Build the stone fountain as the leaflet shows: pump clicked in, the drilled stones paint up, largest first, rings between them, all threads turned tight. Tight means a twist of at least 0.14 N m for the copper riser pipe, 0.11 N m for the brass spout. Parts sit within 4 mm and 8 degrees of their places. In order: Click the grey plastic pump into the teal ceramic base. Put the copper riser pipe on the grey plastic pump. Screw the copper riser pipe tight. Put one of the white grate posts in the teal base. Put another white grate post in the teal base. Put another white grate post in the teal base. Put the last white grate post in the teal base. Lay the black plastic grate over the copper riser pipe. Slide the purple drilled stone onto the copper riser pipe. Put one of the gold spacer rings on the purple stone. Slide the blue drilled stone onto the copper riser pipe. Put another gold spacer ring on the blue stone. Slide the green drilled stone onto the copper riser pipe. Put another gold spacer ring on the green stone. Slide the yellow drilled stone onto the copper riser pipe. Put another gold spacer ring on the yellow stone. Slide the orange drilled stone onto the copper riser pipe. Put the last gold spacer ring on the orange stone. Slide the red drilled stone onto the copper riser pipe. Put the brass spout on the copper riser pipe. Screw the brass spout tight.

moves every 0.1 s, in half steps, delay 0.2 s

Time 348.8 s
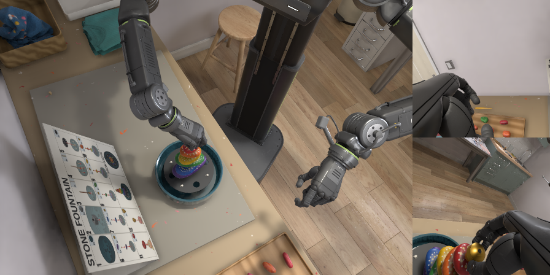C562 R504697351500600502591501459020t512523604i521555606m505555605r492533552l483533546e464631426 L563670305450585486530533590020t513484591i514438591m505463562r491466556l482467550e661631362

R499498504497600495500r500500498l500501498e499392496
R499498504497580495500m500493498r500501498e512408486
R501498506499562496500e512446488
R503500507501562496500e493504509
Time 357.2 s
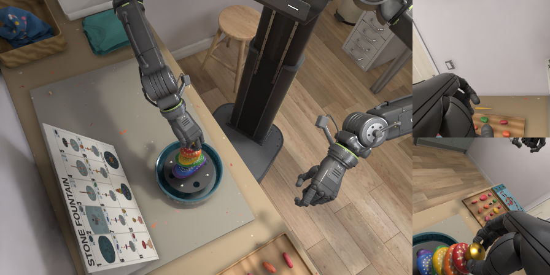C562 R503698351500600501561501420019t513523604i521556605m505554605r492533550l483534545e461620429 L563670306450585485530533590020t513484591i514438591m505463562r491466556l482467550e661631362

R501500504498596498500r499501499l500501499
R502498502496612499500
R502498502496626501500e519560482
R502498500496632501500e541542455
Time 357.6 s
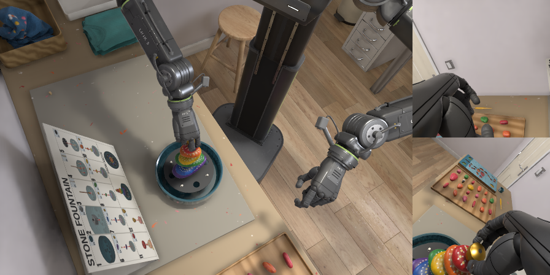C562 R504698352502600501518501402019t512524604i520556605m505555605r492534548l482535543e460623431 L562670305450585486530533590020t513484591i514438591m505463562r491466556l482467550e661631362

R500498500496624501500t503517495r500501499e553524443
R502498500498608502500e557496437
R502498502498580502500e550480447
R500498502500550502500i498492498r500501500e540472457
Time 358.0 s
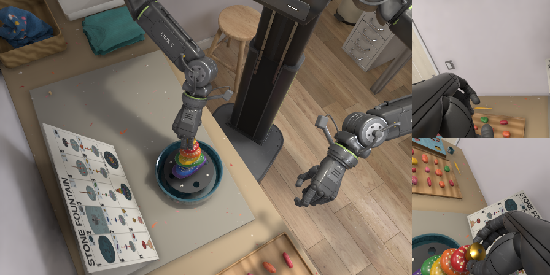C562 R504698352501600498446499416020t512523604i520555605m505555605r492535547l482535543e466627424 L563670305450585486530533590020t513484591i514438591m505463562r491466556l482467550e661631362

R500498502500526502500t502509498i499496499m500496498
R500498502502514502500t501500500i500501500m500501500r500499500e521480479
R500498502502510500500t501499500r500499500
R500498502502508500500t501499500i500502500m500502500e516480484
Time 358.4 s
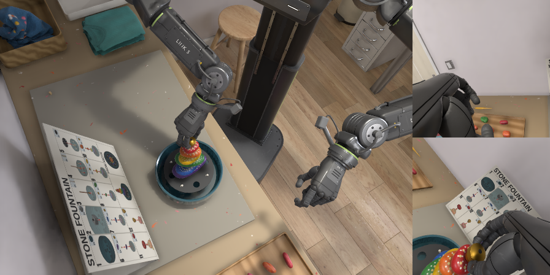C562 R504698352500600497430498429021t511522604i520555605m505555605r492536547l482535543e471624419 L563670305450585486530533590020t513484591i514438591m505463562r491466556l482467550e661631362

R500498502500488500500t501498500i500502500m500502500e500478500
R499498504500458500500t501497500i500504500m500503500
R497498504500420500500t501493500i500506500m500507500r500500502l500499501
R497500506500388500500t501495500r500499505l500498505
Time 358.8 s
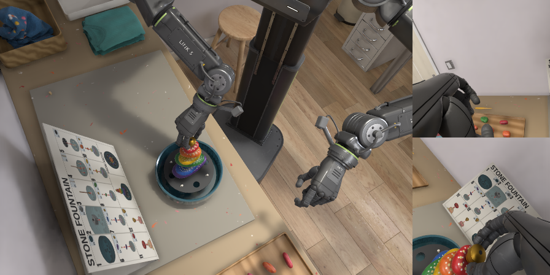C562 R504698351500600498430498429026t511520605i520558605m505558606r492535547l482535543e471620418 L563670305450585486530533590020t513484591i514438591m505463562r491466556l482467550e661631362

R497500506500364500500r500499504l500499503
R499500508500352500500e473442533
R499496506498368498500r500500502l500500501e503424505
R498494502496400497500e529422480
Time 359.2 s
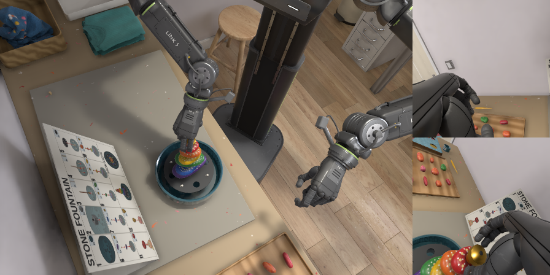C562 R504698352501600500482500402037t512514605i520563605m505564606r492534552l482533546e464616426 L563670305450585486530533590020t513484591i514438591m505463562r491466556l482467550e661631362

R499492494494432497500r500500502e520460485
R497492493496448499500r500500502l500500501e481532518
R496494499498446500500t500501500l500500501e458588538
R495496505500432500500r500500502l500500501
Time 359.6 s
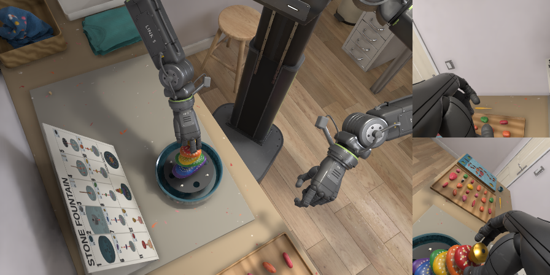C562 R504698351501600500540499408037t513514605i520563605m505564606r492534554l482533547e465609425 L563670305450585486530533590020t513484591i514438591m505463562r491466556l482467550e661631362

R495498507500406498500r500500501l501499502e482636530
R497498508501388496500t500503500i500497500m500496500
R501498506499384494500t500505500i500495500m500495500
R503496505497396493500t500505500m500494500
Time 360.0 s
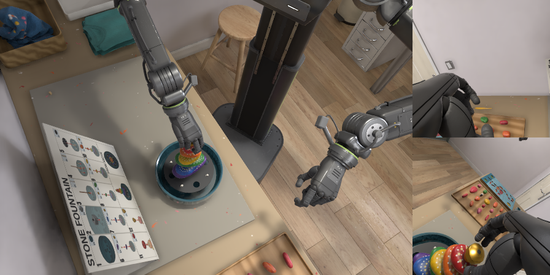C562 R503698351500600501569501428036t513515605i520563605m505564606r492534555l482533549e461628430 L562670306450585485530533590020t513484591i514438591m505463562r491466556l482467550e661631362

R505496505497430495500t500505500i500495500m500494500
R503498505498462498500t500504500i500495500m500494500
Rt500505500i500495500m500494500
Rt500500499i499500500m500494500
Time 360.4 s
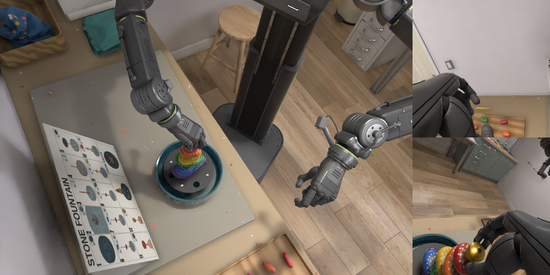C562 R504698351502600501596498472024t513520605i520557605m505557606r492534556l482532550e467635425 L563670305450585486530533590020t513484591i514438591m505463562r491466556l482467550e661631362

Rt500506498i499498499m500497498
Rt501513497i499494499m500495497r500500498l500501499
R499500504500506500500t502519495i499491498m500492496l500500498
R499498504500526500500t501515496i499493498m500493497r500500497
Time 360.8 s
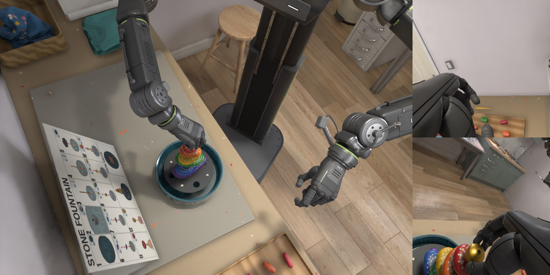C562 R504698351502600501597498475021t513522604i520556605m505555605r492534555l482533549e467636425 L563670305450585486530533590020t513484591i514438591m505463562r491466556l482467550e661631362

R499498504500554500500i499492498l501500498e470482528
R497500504500584502500t502515496m499492497r500500498l501501498
R499500504500604502500t502516496i499492498r500500498
R499500506498606500500t503517495m499491496r500500498l500500498e473414518
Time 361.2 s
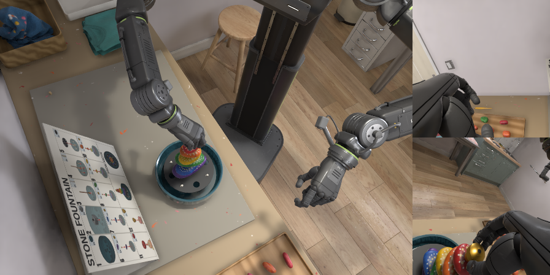C562 R504698351502600501591499459020t512522604i520556605m506555605r492533552l483533547e463633428 L563670305450585486530533590020t513484591i514438591m505463562r491466556l482467550e661631362

R501498506496598497500i499491497r500500498l500500498e490404499
R501498506497590495500m500492497r500500498e498436498 Le496502497
R503500507499586496500
R503500507499598496500
